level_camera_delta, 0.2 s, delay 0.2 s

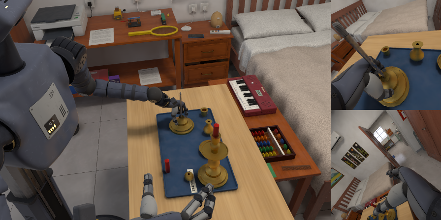R -5 449 313, 26 19 95, 96 2 -27, 96, tips 15 -12 123, 21 106 124, 4 106 125, -13 107 122, -28 104 102. L 23 951 1052, 21 96 -20, -69 0 -73, 35, tips 12 -12 124, 14 -79 125, 6 -45 63, -10 -43 56, -22 -42 51. Camera 1005, -4 64 76, 100 6 0

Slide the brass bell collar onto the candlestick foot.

R500500500500500500500 L499500500500500500505t500504500i500496500m500501500r500500500l500500500
